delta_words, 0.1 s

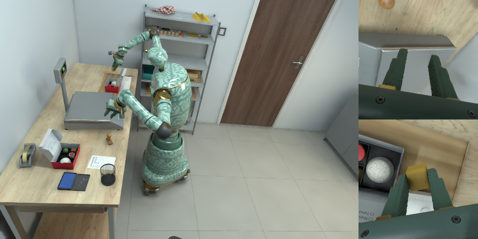R -437 996 1961, -38 92 9, -48 -28 83, 28. L -300 925 1178, -53 83 17, -83 -47 -29, 31. Base. Camera 1157, 9 60 79, 99 -15 0

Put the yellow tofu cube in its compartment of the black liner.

R right 9 up 20 near 41 tipaway 4 ccw 4 tipleft 5 close 1 L right 0 tipaway 0 B500500500
